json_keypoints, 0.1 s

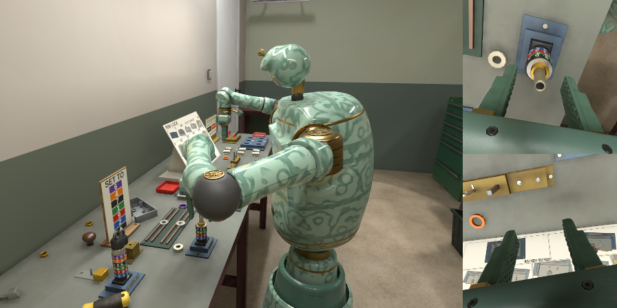R 328 -573 174, 0 0 -100, 18 98 0, 50. L 395 143 112, -1 -1 -100, -97 25 1, 50. Base. Camera 319 942 558, -2 -95 -30, -100 2 0
{"right": {"points": [327.5, -573.1, 293.6, 321.4, -607.5, 173.5, 333.9, -538.3, 173.7]}, "left": {"points": [396.6, 143.8, 231.9, 361.3, 151.7, 112.2, 429.4, 134.4, 111.6]}, "base": [0.0, 0.0, 0.000]}

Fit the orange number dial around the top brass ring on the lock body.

{"right": {"points": [326.8, -618.3, 270.3, 316.6, -651.9, 150.2, 339.2, -585.3, 150.3]}, "left": {"points": [396.4, 161.9, 271.7, 361.1, 169.8, 152.0, 429.3, 152.5, 151.4]}, "base": [0.0, 0.1, 0.000]}
